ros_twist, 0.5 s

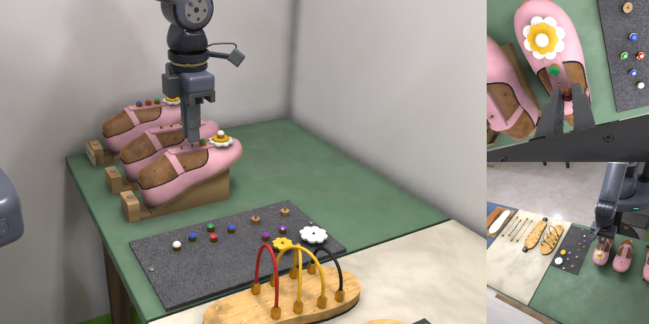R 467 -117 148, 0 -1 -100, -27 -96 1, 13. Camera -64 -781 508, 64 63 -44, 71 -70 2

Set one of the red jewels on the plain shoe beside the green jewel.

twist: {linear: {x: 0.014, y: 0.012, z: -0.010}, angular: {x: 0.00, y: 0.00, z: 0.00}}
gripper: {position: 0.000}
